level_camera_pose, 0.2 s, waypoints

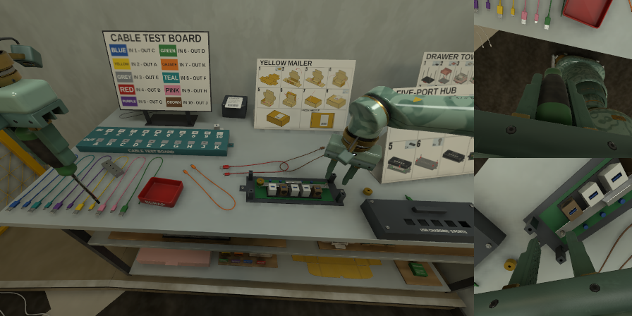R 285 386 340, 1 100 0, -87 1 50, 34. L -308 203 225, 0 100 0, 100 0 -7, 29. Base. Camera 474, 0 68 74, 100 0 0
R571597335501600500413501550034 L423551306500600500600500493029 B500500500

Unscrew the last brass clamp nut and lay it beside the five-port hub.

R571596335500600500413500549034 L423551306500600500600500495019 B490596499
